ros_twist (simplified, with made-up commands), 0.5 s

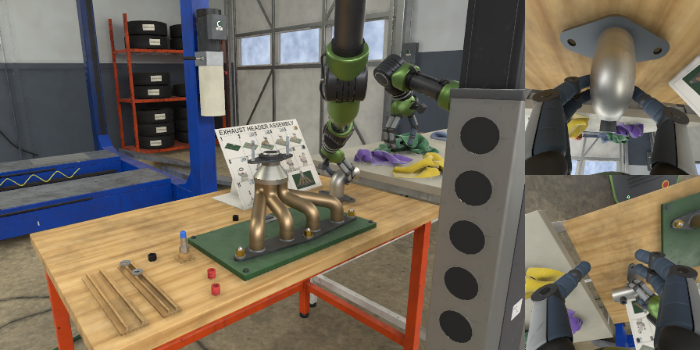R 290 -301 231, 0 1 -100, 18 98 1, 62, tips 0 -40 145, 12 39 146, -12 39 147. L 511 -274 76, 3 -50 -86, 100 6 0, 48, tips 0 31 144, 12 -33 146, -12 -33 146. Base. Camera -403 813 453, 76 -60 -25, -62 -78 -1

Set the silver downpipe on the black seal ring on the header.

right_twist: {linear: {x: 0.000, y: 0.000, z: 0.000}, angular: {x: 0.00, y: 0.00, z: 0.00}}
right_gripper: {position: 0.062}
right_thumb: {thumb_x: 0.000, thumb_y: 0.000, thumb_z: 0.000}
right_index: {index_x: 0.000, index_y: 0.000, index_z: 0.000}
right_middle: {middle_x: 0.000, middle_y: 0.000, middle_z: 0.000}
left_twist: {linear: {x: -0.001, y: 0.001, z: 0.031}, angular: {x: 0.00, y: 0.00, z: 0.00}}
left_gripper: {position: 0.033}
left_thumb: {thumb_x: 0.000, thumb_y: 0.000, thumb_z: 0.000}
left_index: {index_x: 0.000, index_y: 0.000, index_z: 0.000}
left_middle: {middle_x: 0.000, middle_y: 0.000, middle_z: 0.000}
cmd_vel: {linear: {x: 0.000, y: 0.000}, angular: {z: 0.000}}
